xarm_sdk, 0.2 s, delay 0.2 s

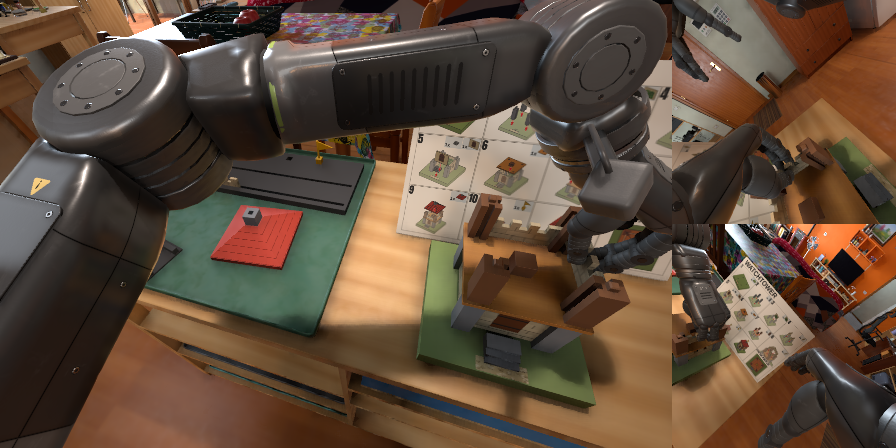R 429 -431 307, 0 0 -100, 98 22 0, 96, tips 15 -12 123, 21 106 124, 4 106 125, -13 107 122, -28 104 102. L 470 -213 153, 6 -5 -100, 14 99 -4, 1, tips 15 -38 124, 24 -54 125, 6 -54 125, -10 -38 58, -22 -42 51. Base. Camera 249 13 422, 65 16 -74, 17 -98 -6
right.set_servo_cartesian([429.1, -431.5, 306.6, -180.0, -0.1, 102.7])
right.set_gripper_position(850)
right.move_thumb(15.0, -12.1, 123.1)
right.move_index(21.1, 105.6, 124.2)
right.move_middle(4.0, 106.3, 125.3)
right.move_ring(-12.5, 106.7, 121.6)
right.move_little(-28.1, 104.4, 102.2)
left.set_servo_cartesian([469.6, -213.3, 152.7, -177.8, 3.5, 172.3])
left.set_gripper_position(7)
left.move_thumb(14.6, -38.4, 124.1)
left.move_index(23.5, -54.2, 125.3)
left.move_middle(5.5, -54.4, 124.6)
left.move_ring(-10.1, -38.4, 57.6)
left.move_little(-22.1, -41.6, 50.7)
base.move(0.0, 0.0, 0.0)

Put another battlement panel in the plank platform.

right.set_servo_cartesian([428.9, -431.5, 306.8, -180.0, 0.0, 102.7])
right.move_thumb(14.9, -12.0, 123.1)
left.set_servo_cartesian([469.4, -213.5, 131.8, -177.7, 3.6, 172.3])
left.set_gripper_position(0)
left.move_thumb(17.6, -55.8, 117.7)
left.move_index(21.4, -44.5, 121.4)
left.move_middle(5.5, -45.9, 120.8)
left.move_ring(-10.3, -38.3, 57.7)
left.move_little(-21.7, -41.6, 50.5)
base.move(0.0, 0.1, 0.0)
